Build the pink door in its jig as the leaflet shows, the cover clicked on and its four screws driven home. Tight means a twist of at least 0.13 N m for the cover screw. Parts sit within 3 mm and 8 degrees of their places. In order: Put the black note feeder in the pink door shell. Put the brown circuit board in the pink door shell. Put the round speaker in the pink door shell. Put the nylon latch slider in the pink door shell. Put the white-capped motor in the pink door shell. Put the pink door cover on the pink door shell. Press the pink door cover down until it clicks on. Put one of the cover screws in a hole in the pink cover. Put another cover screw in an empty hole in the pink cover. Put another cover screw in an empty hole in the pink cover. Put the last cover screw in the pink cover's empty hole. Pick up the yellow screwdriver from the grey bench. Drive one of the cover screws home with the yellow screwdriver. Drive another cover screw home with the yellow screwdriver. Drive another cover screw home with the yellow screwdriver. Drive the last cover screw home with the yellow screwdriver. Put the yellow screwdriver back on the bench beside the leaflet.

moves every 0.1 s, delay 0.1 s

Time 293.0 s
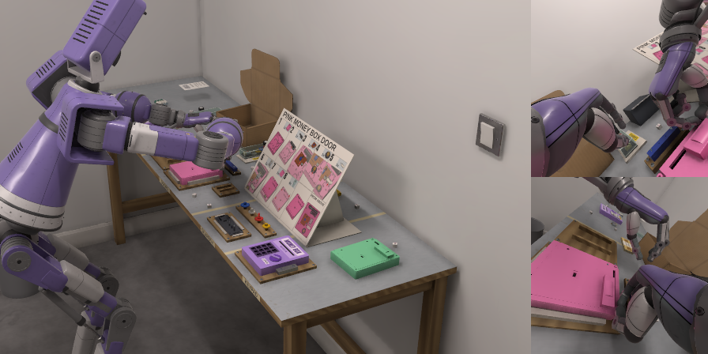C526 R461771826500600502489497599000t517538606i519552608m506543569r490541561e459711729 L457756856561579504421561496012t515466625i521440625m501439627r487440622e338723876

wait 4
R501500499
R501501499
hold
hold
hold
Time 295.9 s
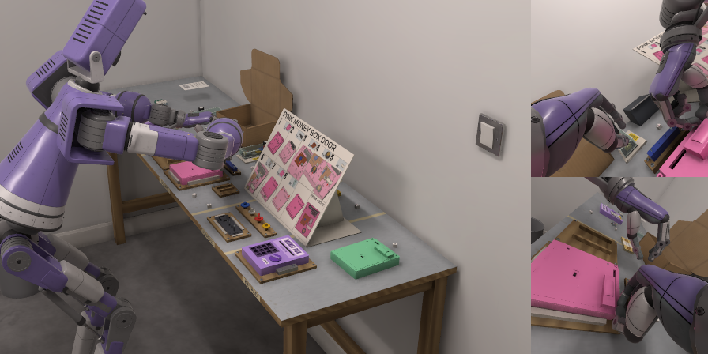C526 R461772826500600503489497599000t517538606i519552608m506543569r490541561e459711729 L457756856561579504421561496012t515466625i521440625m501439627r487440622e338723876

hold
hold
hold
Rt500501500i500499499
Rt501500500i500499500
Rt500499500i500501500
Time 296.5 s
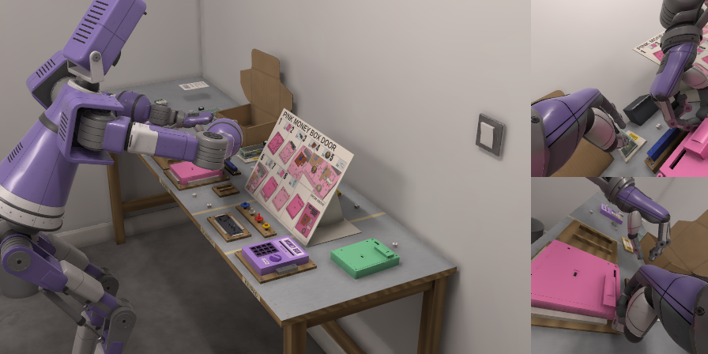C526 R461772826499600502489497599000t517538606i519552608m506543569r490541561e459711729 L457756856561579504421561496012t515466625i521440625m501439627r487440622e338723876

Rt500498500i500502500
Rt500497500i500504500
Ri499506500m500500502r500500502
Rt500499500r500500504
Rm500499503
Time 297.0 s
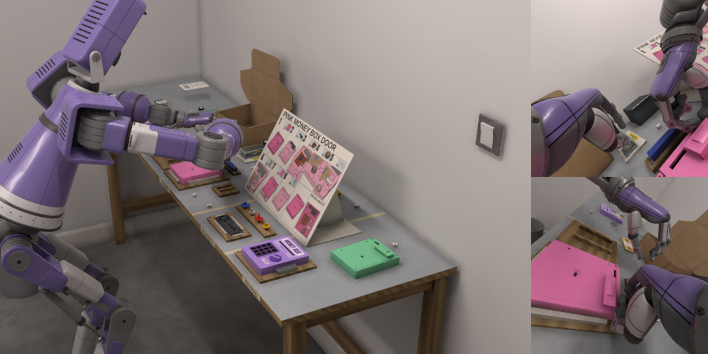C526 R461772826499600502489497599000t517535606i519557608m506543570r490541562e459711729 L457756856561579504421561496012t515466625i521440625m501439627r487440622e338723876

Rm500500502r500500503
Rm500500502
Rm500501502
hold
R501497500
R501492501
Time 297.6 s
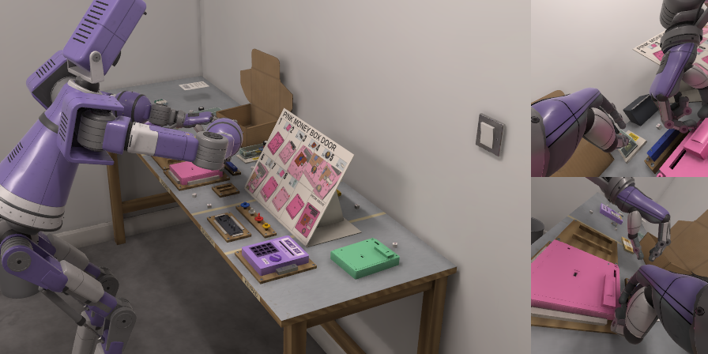C526 R461772826499600502489498599002t517535606i518559608m506543574r490541566e459711729 L457756856561579504421561496012t515466625i521440625m501439627r487440622e338723876

R502489506
R503489515500501500500
R506492525499506500500
R508497534499512500500
R509500538499516499500e491493539
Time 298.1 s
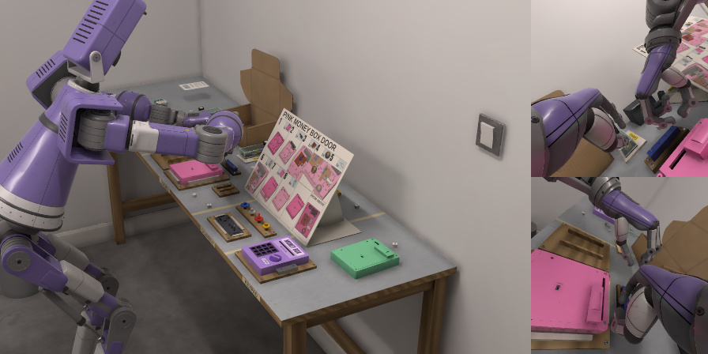C526 R463767834499600502495498600002t517535606i518559608m506544574r490541566e459709734 L457756856561579504421561496012t515466625i521440625m501439627r487440622e338723876

R509501537498516499500
R508501532499512499500
R505503523500506500500
R504503514 Li500500501
R502502506500501499500
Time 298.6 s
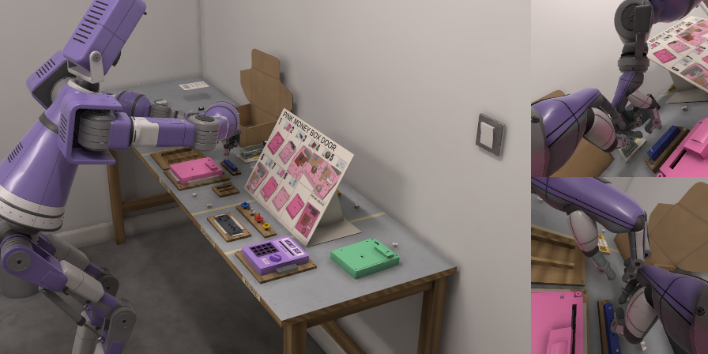C526 R467768850499600500515500599002t517535606i518559608m506544574r490541566e452708754 L457756856561579504421561496012t515466625i521440625m501439627r487440622e338723876

hold
hold
Lm501500500
L497503503500502500500
L492510511500507501500m501501499
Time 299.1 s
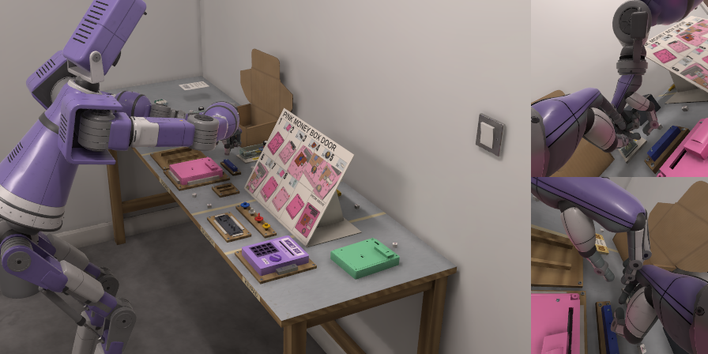C526 R467768850500600500515500599002t517535606i518559608m506544574r490541566e452708754 L457756856561579503421562496011t515466625i521441626m501439626r488440622e338723876

L484518521500513502500m501501499
L477524530500519502500m501500500
L473527533500521502500
L472528534501522502500e500491503
L476524528500519503500
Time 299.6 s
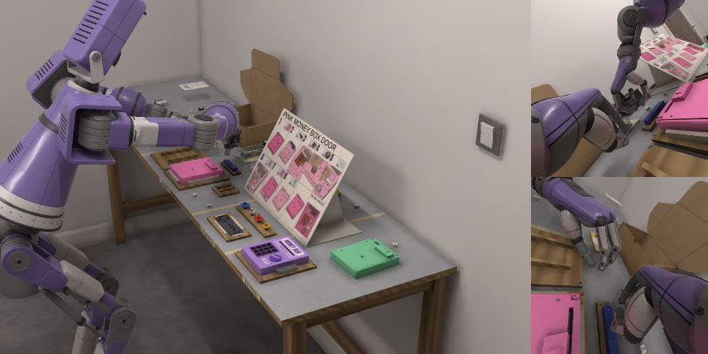C526 R467768850500600500515500599002t517535606i518559608m506544574r490541566e452708754 L445768871557581485423559522011t515466625i521441626m503439626r488440622e333716878

L482519520500514503500
L490511512500508501500
L495504505m501501499
L499502501500501501500
Lt499505501
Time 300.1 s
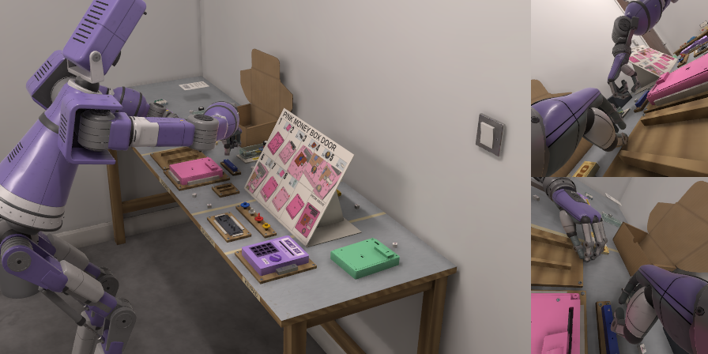C526 R467768850500600500515500599002t517535606i518559608m506544574r490541566e452708754 L440773876553582477425558533007t515462624i521441626m504440625r488440622e335716878

Lt499506501
L500501499
Lt499507501
Lt499507501
R498504502 Lt499508502
R496513504
R495517505 Lt499508502
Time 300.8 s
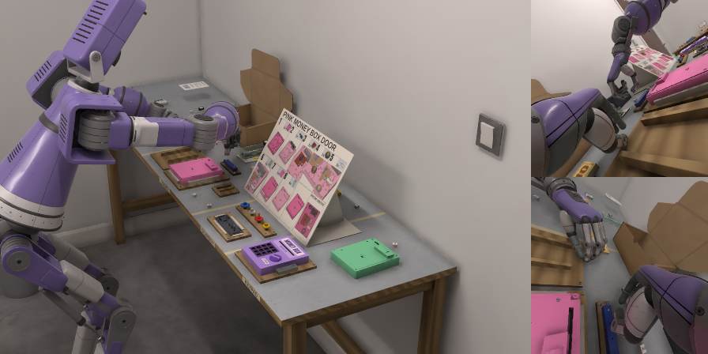C526 R466770851500600500515500599002t517535606i518559608m506544574r490541566e451709755 L440773876552582477425557533008t515464623i521441626m504440625r488440622e335716878

R497516503 Lt500508502
R499510501 Lt500509502
hold
R501501500 Lt499510502
hold
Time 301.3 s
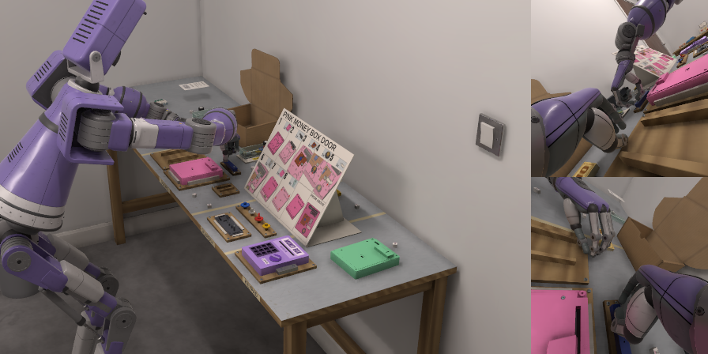C526 R465775852500600500515500599002t517535606i518559608m506544574r490541566e449712756 L440773876552582477425557533009t515464624i521441626m504440625r488440622e335716878

Lt499510502
Lt499511502
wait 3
Lt500511502
hold
Lt500512503
hold
hold
R500501501
hold
hold
Lt499512502
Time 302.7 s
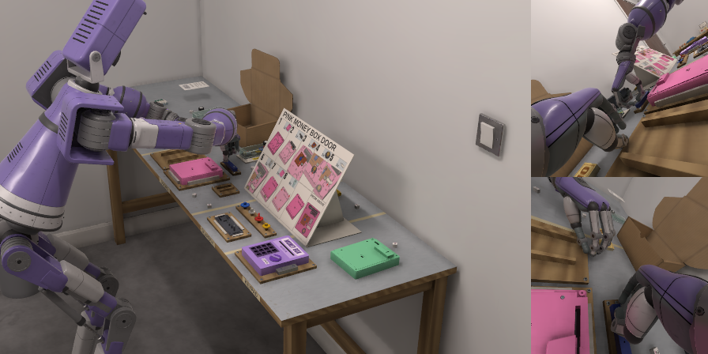C526 R465775852500600500515500599002t517535606i518559608m506544574r490541566e449712757 L440773876553582477425557533010t515465625i521441626m504440625r488440622e335716878

hold
hold
Lt499513501
hold
Rt500505500i500495500
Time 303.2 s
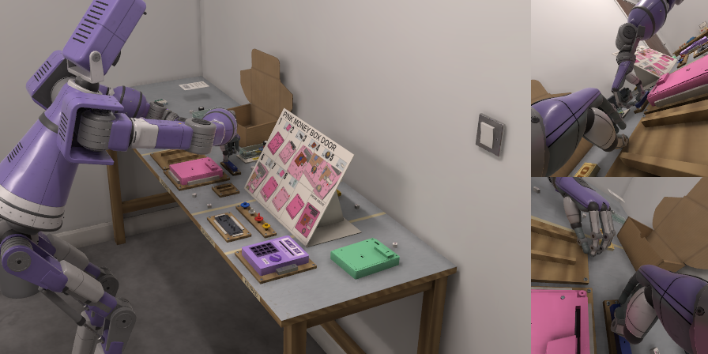C526 R465775852500600500515500599002t517535606i518559608m506544574r490541566e449712757 L440773876553582477425557533010t515465625i521441626m504440625r488440622e335716878

hold
hold
Rt500498500i500497500
Rt500499499i500499499m500500499r500500499
Rm500500497r500500497
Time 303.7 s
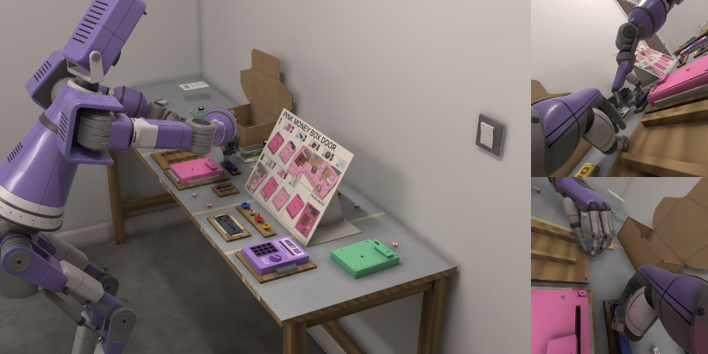C526 R465775852500600500515500599000t517538607i519554608m506544574r490541566e449712757 L440773876553582477425557533011t515467624i521441626m504440625r488440622e335716878

Rt500502499i500498499 Lt499511503
Rm500500497r500500497
Ri500499500
hold
Ri500499500
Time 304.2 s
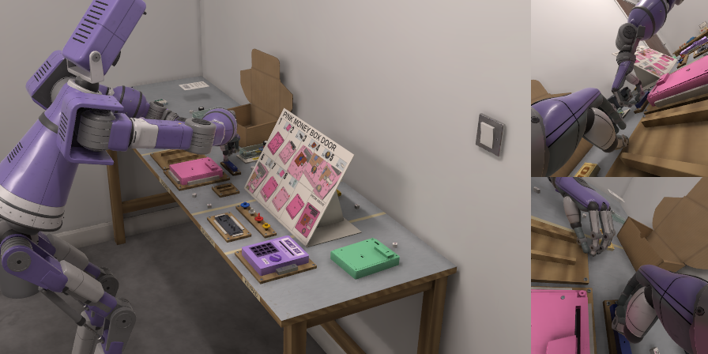C526 R465775852500600500515500599000t517538606i519552607m507544570r490541562e449712757 L440773876553582477425557533011t515466625i521441626m504440625r488440622e335716878

Rm500500499
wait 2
Rt500502499 Lt500511501
hold
Ri500499499
hold
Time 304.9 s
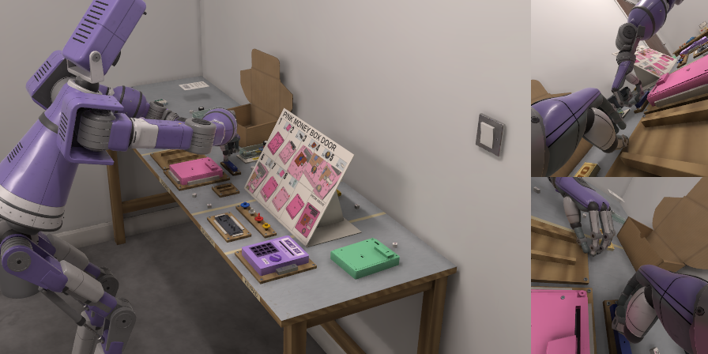C526 R465775852500600500515500599000t517538606i519552607m507544569r490541562e449712757 L440773876552582477425557533011t515466624i521441626m504440625r488440622e335716878

hold
R500501500
R500501499t500501500 Lt499510502
hold
R500501499
R500501499
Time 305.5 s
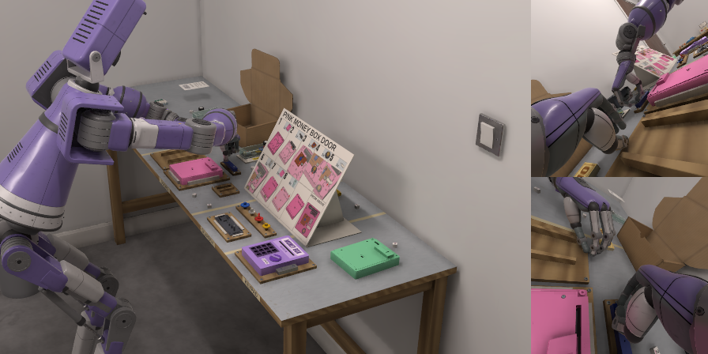C526 R465775852500600500515500599000t517538606i519553607m507544569r490541562e450712756 L440773876552582477425557533011t515466624i521441626m504440625r488440622e335716878

Lt500509502
hold
hold
R500500500
R500499500
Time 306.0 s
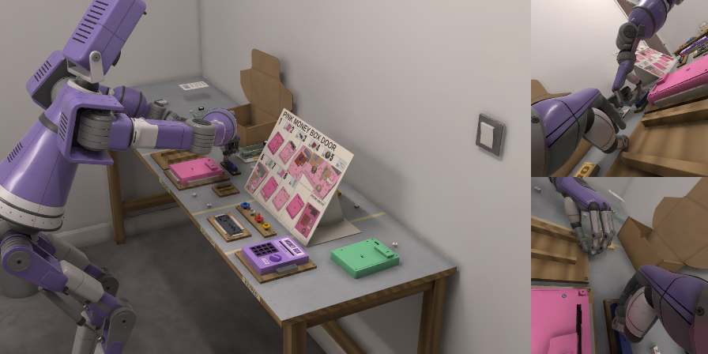C526 R465775851500600500515500599000t517538606i519553607m507544569r490541562e450712756 L440773876552582477425557533011t515466624i521441626m504440625r488440622e335716878

R500497500
R500496501
R500496501t501501500 Lt499509502
R500496500
hold
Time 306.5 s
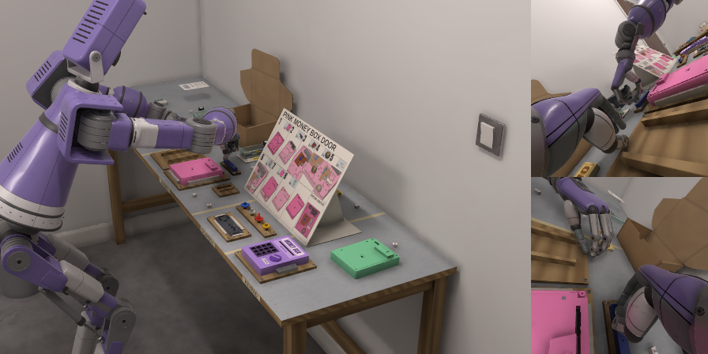C526 R465774851500600500515500599000t518538606i519552607m507544569r490541562e450711755 L440773876552582477425557533010t515466624i521441626m504440625r488440622e335716878

hold
Lt500508502
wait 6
Lt499509502
hold
hold
hold
R501501501
R501502501
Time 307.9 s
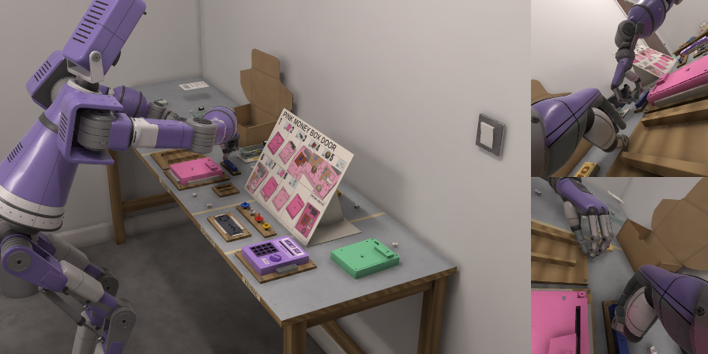C526 R465773851500600500515500599000t518538606i519552607m507544569r490541562e450711755 L440773876552582477425557533010t515465625i521441626m504440625r488440622e335716878

R500502501
R500502501
R500502501t499501499
R500502500 Lt499510501
hold
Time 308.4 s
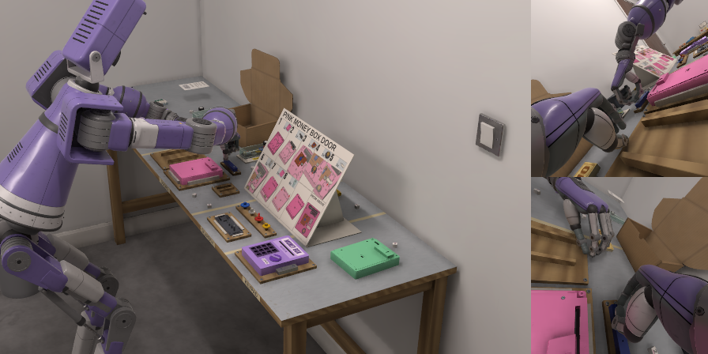C526 R465774851500600500515500599000t517538606i519552607m507544569r490541562e450712756 L440773876552582477425557533010t515465624i521441626m504440625r488440622e335716878

R500501500t500501500
Rt501501500
hold
hold
Ri500501500m500500501r500500501 Lt499509502
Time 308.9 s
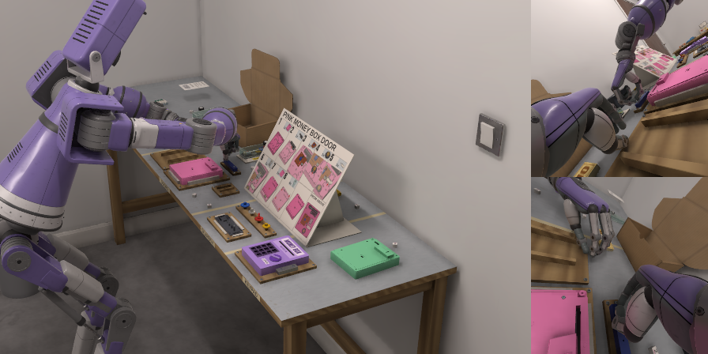C526 R465775851500600500515500599000t518538606i519552607m507544569r490541562e450712756 L440773876552582477425557533011t515466624i521441626m504440625r488440622e335716878

Rt500499500i500502500m500500502r500500503
Rt500496501i499506501
Ri499506501m500500502r500500503
Rt500498500m500500502 Lt500508502
Rm499500502
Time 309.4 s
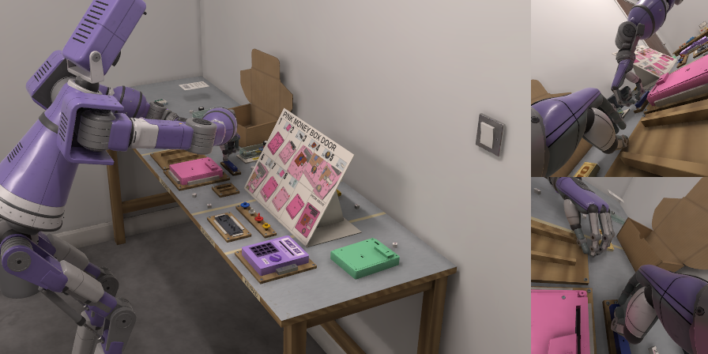C526 R465775851500600500515500599001t518535607i518558608m507544572r490540566e450712756 L440773876552582477425557533010t515466624i521441626m504440625r488440622e335716878

Rm499500502
hold
Rm500500501
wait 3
R500502501
R500503502
R500503502
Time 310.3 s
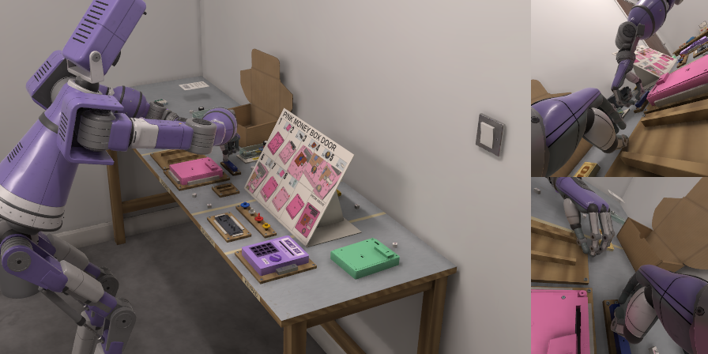C526 R465775852500600500515500599001t518535606i518559608m506543574r490541566e450712756 L440773876552582477425557533010t515465624i521441626m504440625r488440622e335716878

R500502501
R500502500
hold
hold
hold
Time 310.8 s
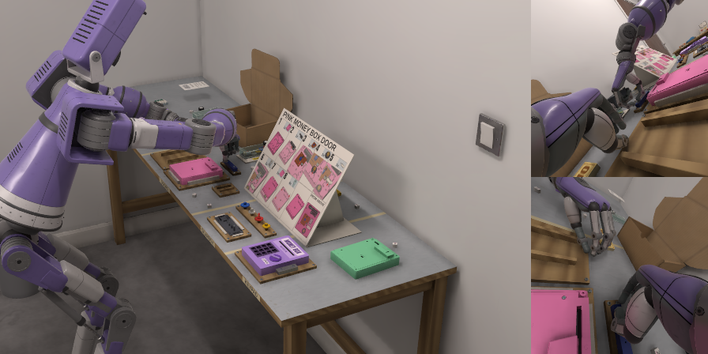C526 R465776852500600500515500599001t518535606i518559608m506543574r490541566e449712757 L440773876552582477425557533010t515465624i521441626m504440625r488440622e335716878

hold
R501500500
hold
Lt499509502
hold
R500500500
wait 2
Rt500502500i500497500
Rt500504500i501495500
Ri501495500
Ri501494499
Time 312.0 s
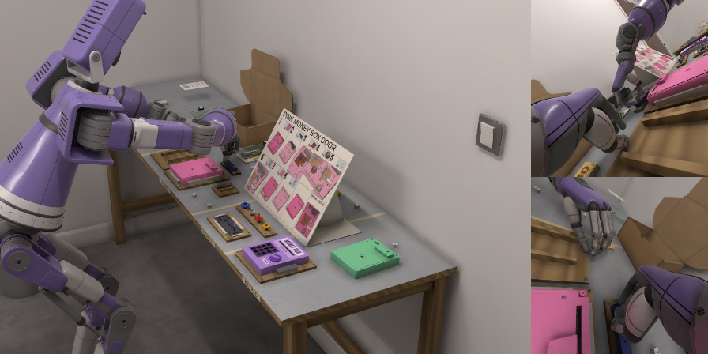C526 R465776852500600500515500599000t518538606i519556608m506543574r490541566e449712756 L440773876552582477425557533010t515466624i521441626m504440625r488440622e335716878

Rt500499500i500499499
Rt500499499i500500499m500500498r500500498
Rt500501499i500498499m500500497r500500497
Rm500500497
Rm500500498r500500498
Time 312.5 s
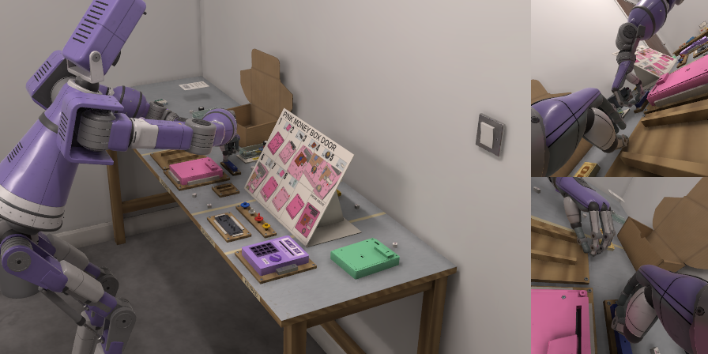C526 R465776852500600500515500599000t518538606i519553607m506544572r490541564e449712756 L440773876552582477425557533010t515466624i521441626m504440625r488440622e335716878

Rm500500498
Rr500500499
hold
hold
R500500499
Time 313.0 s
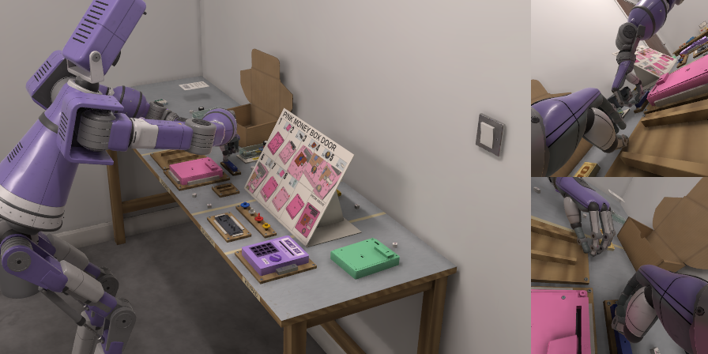C526 R465775852500600500515500599000t518538606i519552608m506544569r490541562e449712756 L440773876552582477425557533010t515465624i521441626m504440625r488440622e335716878

hold
R501500499
R500500500
R500499500
hold
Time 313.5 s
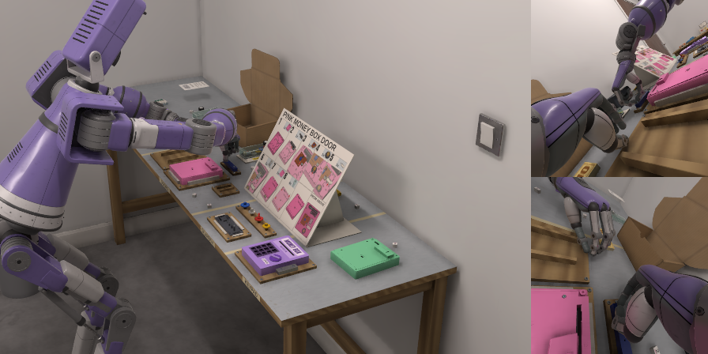C526 R465775851500600500515500599000t518538606i519552608m506544569r490541562e450712756 L440773876552582477425557533010t515465624i521441626m504440625r488440622e335716878

hold
hold
hold
hold
R500499500
hold
